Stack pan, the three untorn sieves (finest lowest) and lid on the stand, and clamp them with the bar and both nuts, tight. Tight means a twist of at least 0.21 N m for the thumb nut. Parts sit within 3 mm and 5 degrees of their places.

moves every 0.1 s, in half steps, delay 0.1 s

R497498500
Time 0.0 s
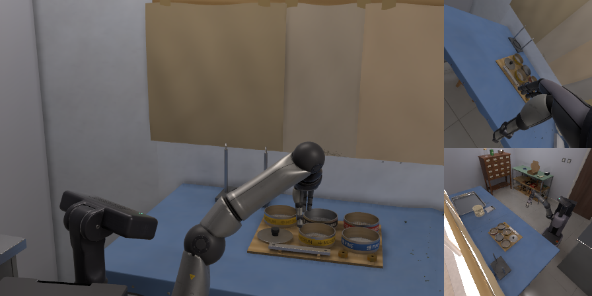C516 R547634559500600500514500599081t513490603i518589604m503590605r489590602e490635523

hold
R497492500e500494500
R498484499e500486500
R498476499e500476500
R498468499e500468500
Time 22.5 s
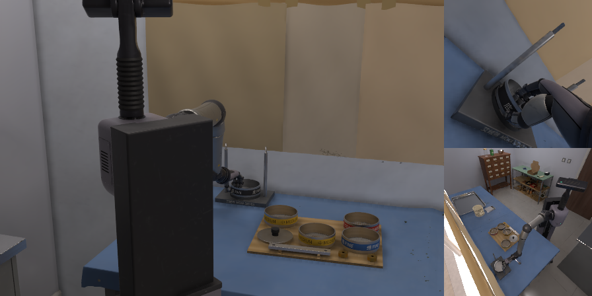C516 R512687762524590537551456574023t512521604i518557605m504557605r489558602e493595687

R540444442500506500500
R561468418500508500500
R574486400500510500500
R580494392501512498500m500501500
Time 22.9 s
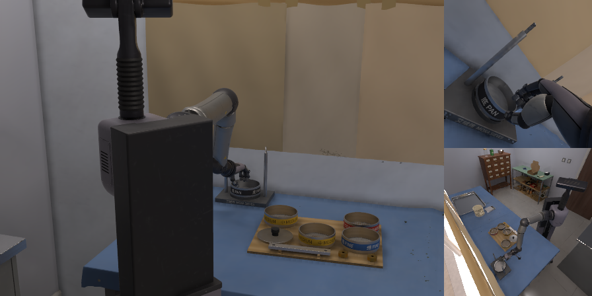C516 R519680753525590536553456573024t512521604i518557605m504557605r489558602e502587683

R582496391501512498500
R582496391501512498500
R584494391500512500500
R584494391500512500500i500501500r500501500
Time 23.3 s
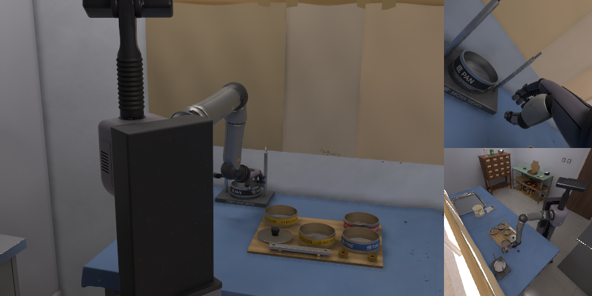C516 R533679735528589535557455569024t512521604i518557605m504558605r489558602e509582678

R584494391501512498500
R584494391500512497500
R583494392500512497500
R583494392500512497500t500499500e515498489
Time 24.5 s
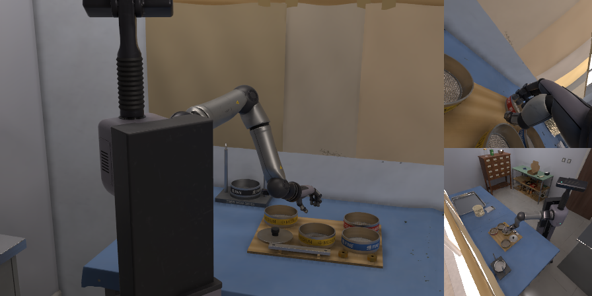C516 R578677679536589530569454555025t512520604i518558605m504558605r489559602e519585671

R583492392500512497500
R582494394500512497500
R575502401500510497500
R566514412
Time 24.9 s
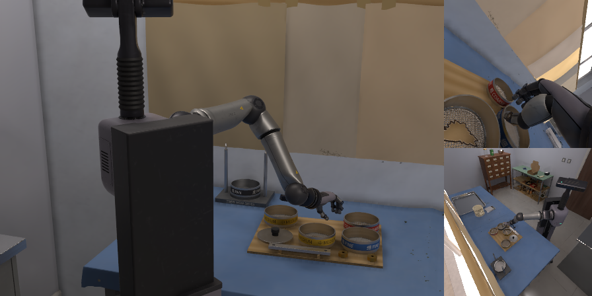C516 R590676663538588528572453551025t512520604i518558605m504558605r489559602e523591668

R544530440500504500500
R522542469
R506538490
R498528499
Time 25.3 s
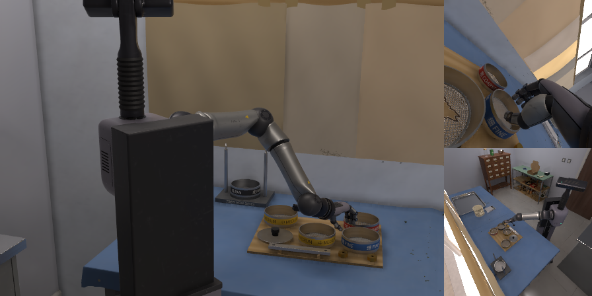C516 R598682654538588527573453549025t512520604i518558605m504558605r489559602e528599662

R497514500
hold
hold
hold
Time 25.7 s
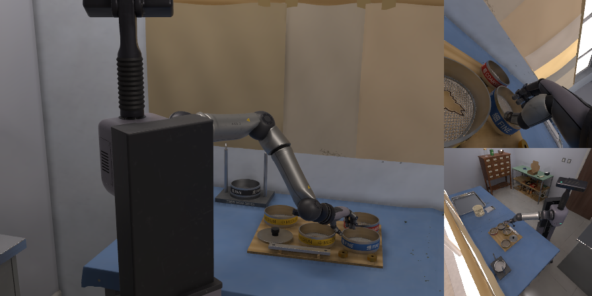C516 R598685653539588527573453549025t512520604i518558605m504558605r489559602e529601660

hold
hold
R497498503
R496500505
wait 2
R497498500
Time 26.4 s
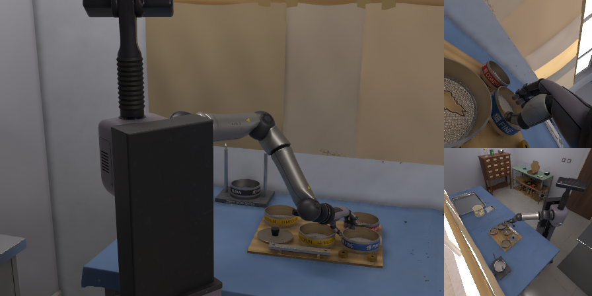C516 R598685654539588527573453549025t512520604i518558605m504558605r489559602e529601660

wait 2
R498510499
R498526499500500497500
R498540499
R498546499t500503500i500496500m500496500r500496500
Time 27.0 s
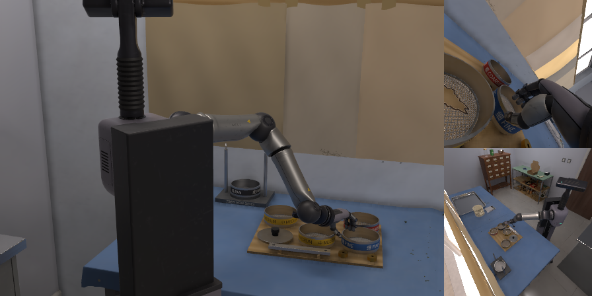C516 R598687654539588527573453549025t512520604i518558605m504558605r489559602e530602659

R498540499t500504500m500495500r500495500
R497534500i500496500
Rt500499500i499500500m500499500
R497510500t501504499i499497499m500499499
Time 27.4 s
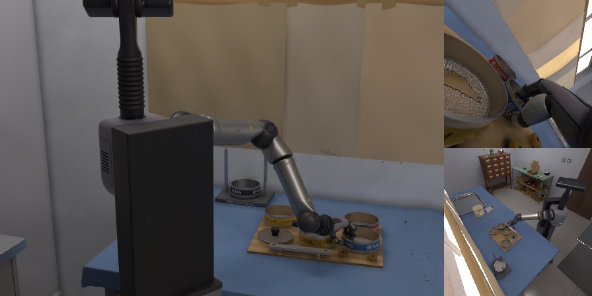C516 R598695654540588527573452549018t512524604i518554605m504554605r489554602e532608655

Rt500502500i500499500m500499500
Rt500503500i500498500m500499500r500495500
Rt501507498i500496499m500497499
Rt500503501i500496500m500495500r500495500
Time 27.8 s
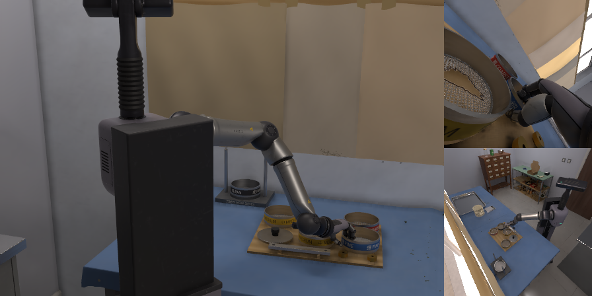C516 R598695654540588527573452549014t513526604i517553605m504553605r489551602e532608655

Rr500494500
Rt499500502i500503501m500496501r500495500
Rt500504500m500495500r500495500
Rt500506500m500495500
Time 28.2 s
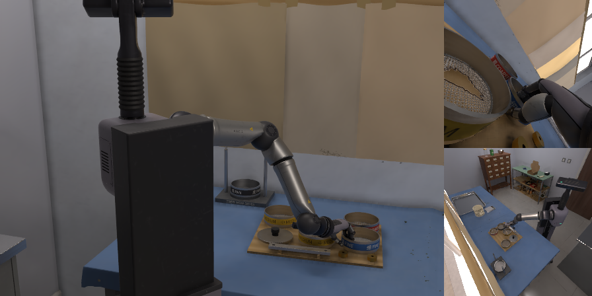C516 R598695654540588527573452549008t513529605i517551605m504547605r489545602e532608655

Rt500506500m500495500r500498500
Rt500506498i500496499m500499499r500499499
Rt501513494i500491497m500498497
R497498500t502519491i500488496m500496496r501498499
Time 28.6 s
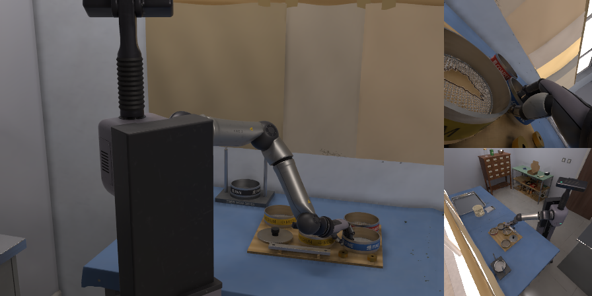C516 R598695654539588527573452549003t513533605i517552605m504544605r489544603e532608655

Ri500490497m500495497r501497498
R497494500t501516493r501496498
R497480500
R497460500
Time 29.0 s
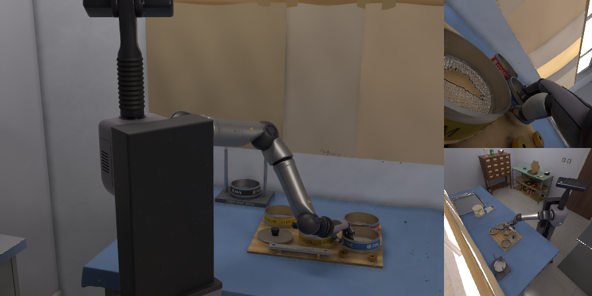C516 R598695654539588527573453549000t514535604i518550605m503544604r490543602e532608656

R497438500t500516493r500497499
R497422500
R497426500
R497440500
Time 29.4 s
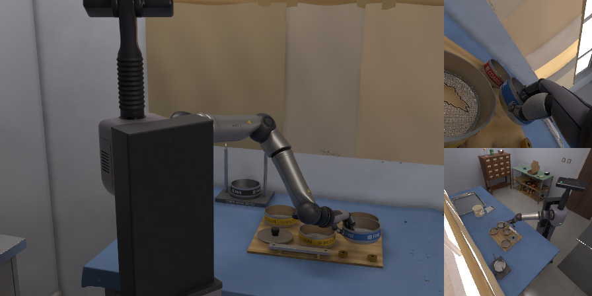C516 R598685654539588527573453549000t514535604i518549605m503544604r489543602e530603659

R499464502
R499482502
hold
hold
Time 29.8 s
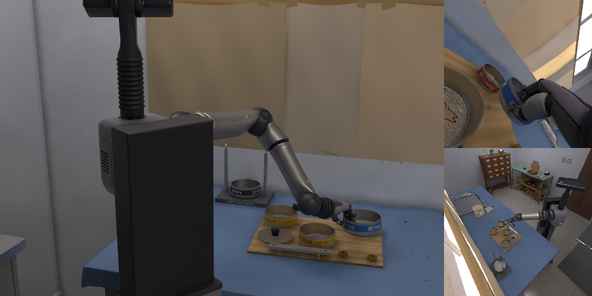C516 R598680654539588527573453549000t514535604i518549605m503544604r489543602e528599662

hold
R485494511
R472494526500498500500t499515493r501496498
R451492550500496500500e480468523
R434492567500494500500e475458529
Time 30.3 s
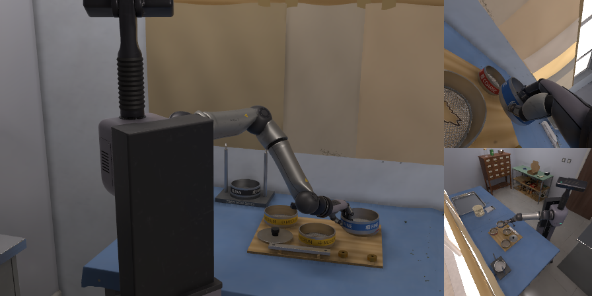C516 R594679657539588527573453550000t514535604i518549605m503543604r490543602e526597665

R418490582500492500500e471446528
R407492592500492500500e467448529
R403492596500490500500e464444527
R402492598500490500500
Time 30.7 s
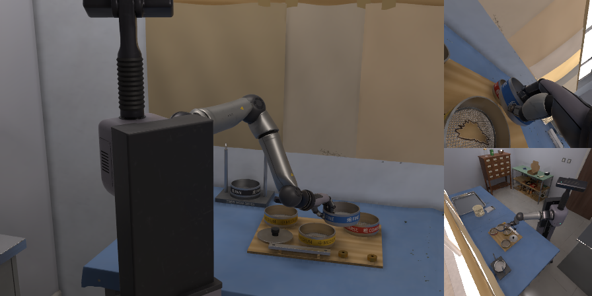C516 R582679670538588528571453553000t514535604i518549605m503543604r490543602e523590668

R402492598500490500500
R402492598499490502500
R401492599499490502500
R401494599502490501500
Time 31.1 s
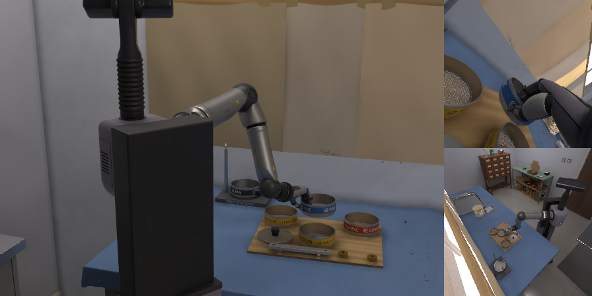C516 R564678688536589530568454557000t514535604i518549605m503543604r490543602e515580673

R401494599502490501500
R402494598502490501500e485480505
R402492598499490502500t498515493i499491496r500497499
R402492598500490500500
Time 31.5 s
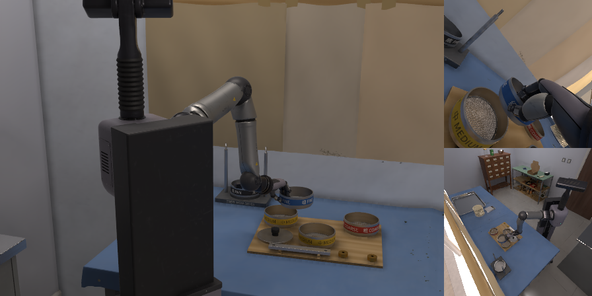C516 R550677703533589532565454560000t514535604i518549605m503543604r490543602e512577674

R402492598500490500500
R402492598502490501500
R402492598502490501500e492510509
R401492596502490501500e498518509
